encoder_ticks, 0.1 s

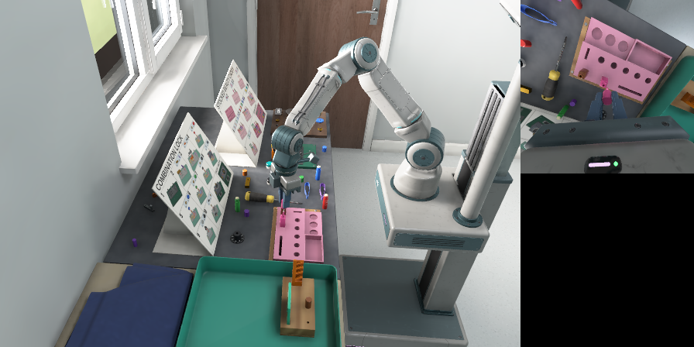R joints 17 39 60 103 -38 61 -152, 509 211 138, 0 1 -100, -48 88 0, 16. Torso joints 470. Base. Camera 492 1189 1005, 7 -79 -61, -100 -9 0
2245,2488,2725,3219,1615,2738,318,16,470,0,0,2048

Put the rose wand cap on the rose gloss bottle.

2262,2495,2732,3225,1605,2735,275,0,470,0,0,2048
